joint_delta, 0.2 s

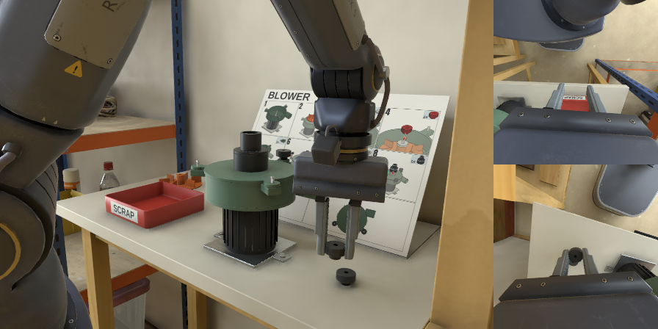R joints 23 21 16 106 -31 56 -15, 423 -313 82, -1 0 -100, -41 91 0, 25. L joints -19 -8 9 129 -18 70 35, 255 162 180, 0 0 -100, 0 100 0, 42. Torso joints 452. Base. Camera -8 -564 304, 70 68 -23, 69 -72 0

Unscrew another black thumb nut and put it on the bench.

R472541441524482422713475
